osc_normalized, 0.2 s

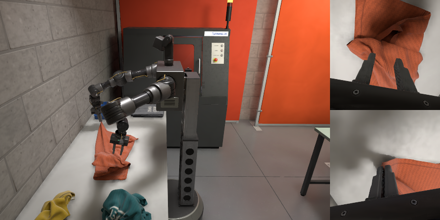R 631 -230 97, -14 0 -99, -99 0 14, 2. L 378 315 130, 22 0 -98, 98 -1 22, 36. Base. Camera 89 1522 934, -1 -92 -39, -100 1 1

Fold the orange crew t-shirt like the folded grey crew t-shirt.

[0.000, 0.000, 0.000, 0.000, 0.000, 0.000, 0.93, 0.153, -0.058, 0.083, 0.005, 0.091, 0.005, 0.34, 0.000, 0.000, 0.000]
